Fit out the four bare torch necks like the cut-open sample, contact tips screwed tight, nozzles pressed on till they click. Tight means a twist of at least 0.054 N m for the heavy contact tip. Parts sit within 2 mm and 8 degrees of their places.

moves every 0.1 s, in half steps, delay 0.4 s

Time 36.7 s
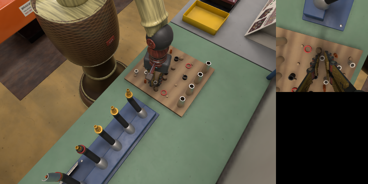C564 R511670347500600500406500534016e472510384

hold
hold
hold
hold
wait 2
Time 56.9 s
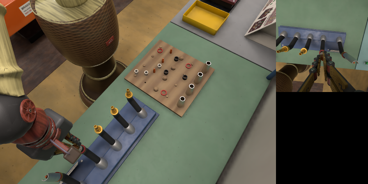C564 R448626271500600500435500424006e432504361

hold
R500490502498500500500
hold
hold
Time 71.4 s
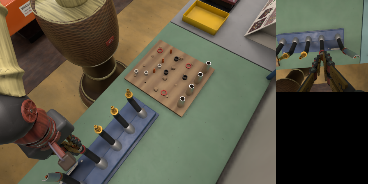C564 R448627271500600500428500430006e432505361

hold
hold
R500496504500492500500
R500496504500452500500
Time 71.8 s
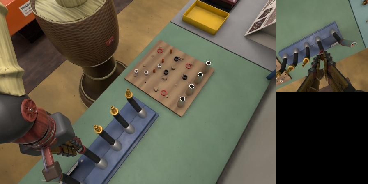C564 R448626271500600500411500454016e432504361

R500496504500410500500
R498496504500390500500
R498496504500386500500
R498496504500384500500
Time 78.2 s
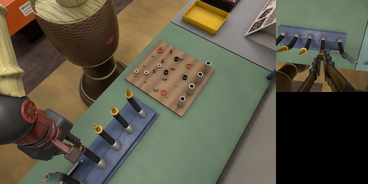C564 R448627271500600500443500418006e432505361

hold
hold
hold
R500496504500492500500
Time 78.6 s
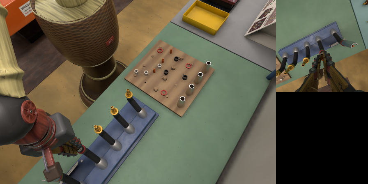C564 R448627271500600501412500453006e432505361

R498496504500454500500
R498496504500412500500
R498496504500390500500
R500496504500384498500
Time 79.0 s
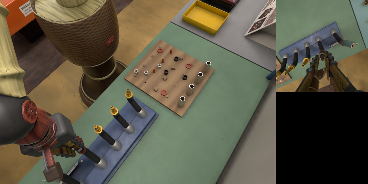C564 R448627271500600500412500453018e432505361

R500496504500384498500
R498496504500386500500
R496496504500386500500
R498496502500384500500
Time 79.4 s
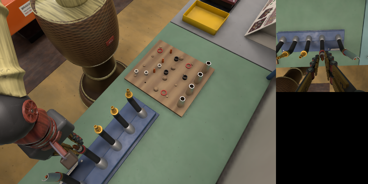C564 R448627271500600500448500415018e432505361

R498496502500384500500
R498496502500386500500
R498496502500386500500
R498496502500386500500
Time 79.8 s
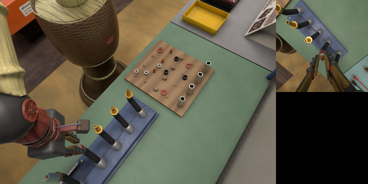C564 R448627271500600500529500404018e432505361

R498496502500384500500
R498496502500384500500
R500496502500386500500
R500496502500386500500
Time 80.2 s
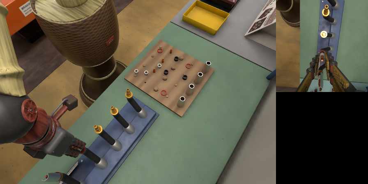C564 R447627271500600500595500468018e432505361

R500496502500384500500
R500496502500384500500
R500496502500386500500
R500496504500386500500
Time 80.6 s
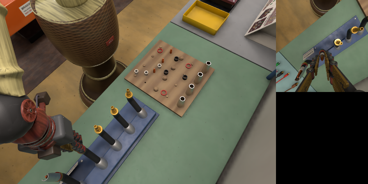C564 R447627271500600500592500540018e432505361

R500496504500386500500
R500496502500384500500
R500496502500384500500
R500496502500390500500
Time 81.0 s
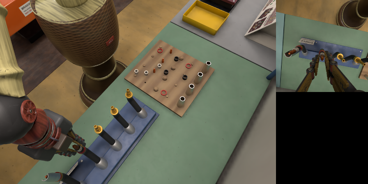C564 R447627271500600500531500595018e432505361

R500496504500414500500
R500496504500440500482
R500496504500470500500
R500496504500490500500
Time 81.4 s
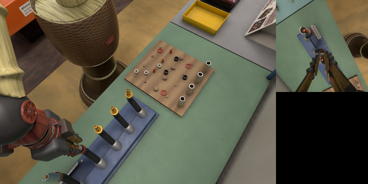C564 R448627271500600500449500586018e432505361

hold
R498496502
hold
hold
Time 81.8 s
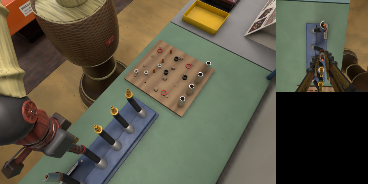C564 R448627271500600500416499554018e432505361

hold
hold
hold
hold
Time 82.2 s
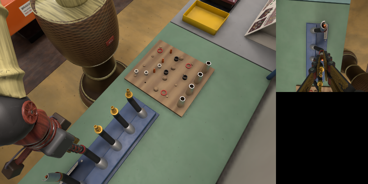C564 R448627271500600501415499553008e432505361

hold
R500496504500546500500
R498496504498590500500
R498496504498610500500
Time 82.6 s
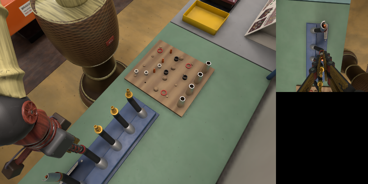C564 R448627271500600500415500553007e432505361

R498496504500612500500
R498496504500612500500
R498496504500612500500
R498496504500612500500
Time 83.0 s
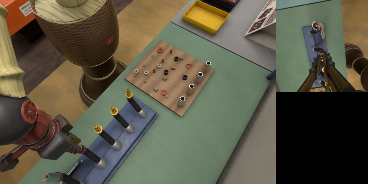C564 R448627271500600500436500577007e432505361

R499496506500612500500
R501496506500610500500
R501496506500610500500
R501496506500612500500
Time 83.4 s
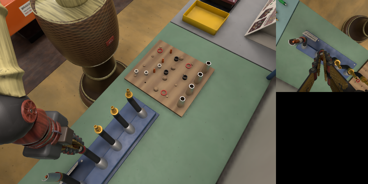C564 R447627271500600500523500597006e432505361

R501496506500612500500
R501496506500612500500
R501496506500612500500
R503496506500612500500
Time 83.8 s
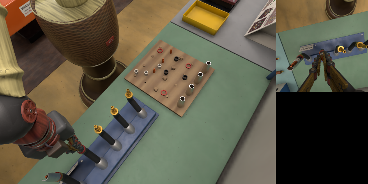C564 R447627271500600500587500550006e432505361

R503496506500612500500
R503496506500610500500
R502496504500610500500
R502496504500612500500
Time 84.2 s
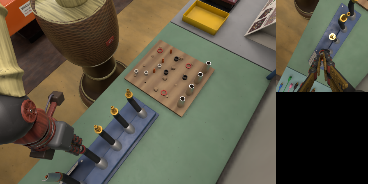C564 R447627271500600500598500481006e432505361

R502496504498612500500
R502496504498612500500
R502496504500608500500
R502496502500594500500
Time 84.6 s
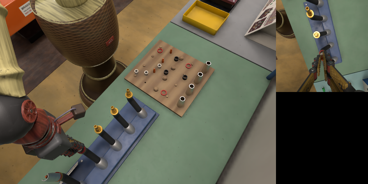C564 R447627271500600500544501410006e432505361

R502496502498574500500
R502496502498554500500
R502496502500540500500
R502496502500522500500
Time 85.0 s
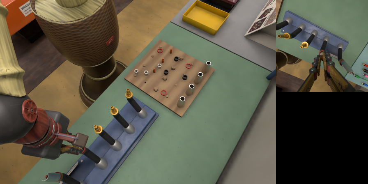C564 R448627271500600500475500403006e432505361

R500496502500498500500
hold
hold
hold
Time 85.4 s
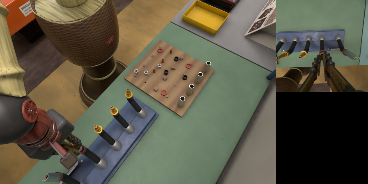C564 R448627271500600501435500424006e432505361

hold
R500496502498510500500
R500496500498520500500
R500496500498524500500
R500496504500494500500
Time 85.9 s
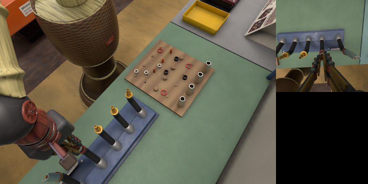C564 R448627271500600501437500422006e432505361

hold
hold
hold
hold
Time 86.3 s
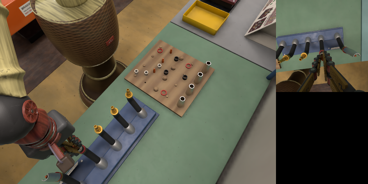C564 R448627271500600500430500429007e432505361

R498496502500500500514
hold
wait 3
R500496504
hold
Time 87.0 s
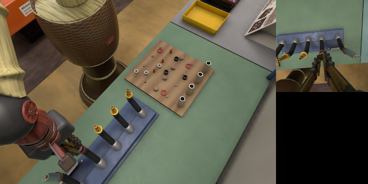C564 R448627271500600501434500425006e432505361

hold
hold
hold
R498474502
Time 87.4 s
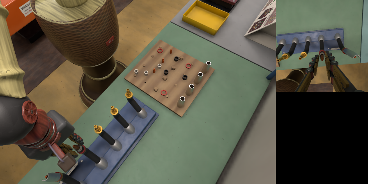C564 R448627271500600501434500425021e432505361

R505452506498496498500
R532444521498478498500
R566456544500458500514
R594480557500442502500
R608502562500434500500
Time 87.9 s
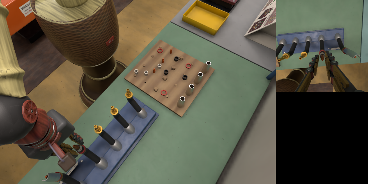C564 R448626271500600501434500425021e432505361

R611518564500426500500
R609522564500422500500
R607526566502418500500
R607528564502416498500
